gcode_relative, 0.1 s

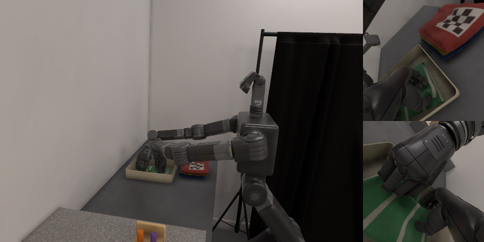R 620 -161 31, 19 4 -98, -1 100 4, 47, tips 15 16 124, 21 78 125, 4 78 125, -13 78 122, -27 80 109. L 501 -133 36, 1 14 -99, 5 99 14, 26, tips 15 -26 124, 21 -67 125, 4 -68 125, -13 -68 122, -28 -70 109. Base. Camera 178 1270 760, 15 -96 -26, -98 -17 6

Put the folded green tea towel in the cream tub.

T1 G91 G1 X0.4 Y0.2 Z2.6 A0.0 B0.0 C0.0 S47.1
T2 G91 G1 X-0.8 Y0.0 Z2.5 A0.0 B0.0 C0.0 S26.6
